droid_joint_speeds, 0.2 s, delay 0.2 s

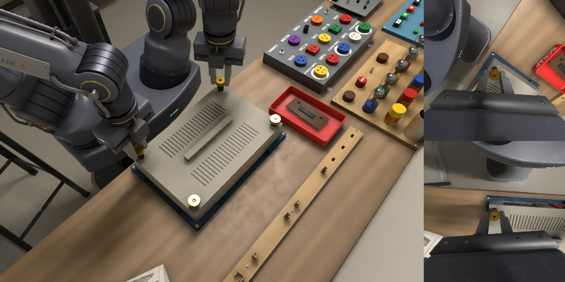R joints -18 4 10 123 -20 64 -150, 302 -138 92, -1 0 -100, -14 99 0, 22. L joints 3 5 32 123 -22 65 161, 304 132 92, 0 0 -100, 87 50 0, 24. Torso joints 405. Base. Camera 664 -270 639, -39 39 -84, 74 67 -3

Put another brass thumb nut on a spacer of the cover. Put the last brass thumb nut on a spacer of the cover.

[0.00, 0.03, 0.00, 0.02, -0.02, -0.05, 0.02, 0.84, 0.00, 0.02, -0.01, 0.03, -0.02, -0.04, 0.01, 0.84, 0.000, 0.000, 0.000, 0.00]
